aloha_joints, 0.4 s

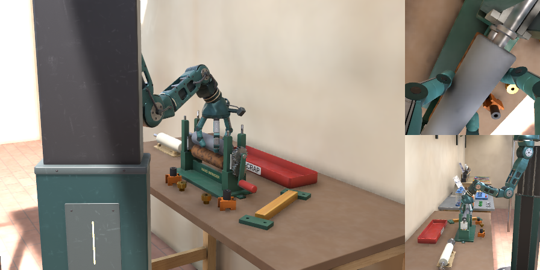R joints 36 19 94 -16 -76 -157, 438 -296 143, 0 0 -100, -49 87 0, 66, tips 0 -34 159, 39 22 153, -39 23 153. Torso joints 782. Base. Camera -1206 -201 574, 97 -3 -24, -3 -100 1
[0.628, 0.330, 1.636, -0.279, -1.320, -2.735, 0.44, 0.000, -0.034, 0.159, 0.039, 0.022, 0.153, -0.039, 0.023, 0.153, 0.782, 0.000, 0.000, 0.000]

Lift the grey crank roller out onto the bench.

[0.627, 0.371, 1.762, -0.272, -1.483, -2.780, 0.34, 0.000, 0.005, 0.143, 0.013, 0.008, 0.146, -0.013, 0.007, 0.145, 0.782, 0.000, 0.000, 0.000]
